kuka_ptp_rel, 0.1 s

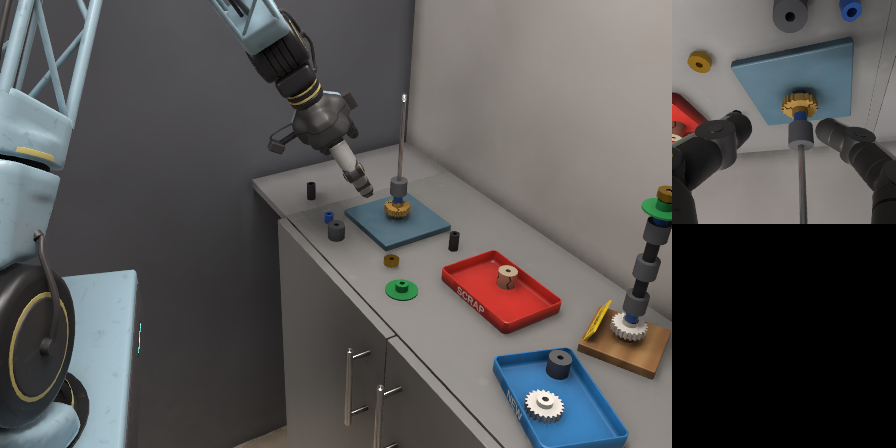R joints -71 38 -15 103 -36 28 -1, 534 577 928, 50 2 -87, -2 100 1, 52, tips 0 -39 176, 30 124 157, 0 36 178, -30 125 157. Torso joints 479. Camera 276 -498 1514, 17 83 -53, 98 -20 1

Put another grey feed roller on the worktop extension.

PTP_REL {A1 0.96, A2 0.58, A3 0.46, A4 -1.28, A5 0.31, A6 0.35, A7 -0.94}
GRIP(51.9)
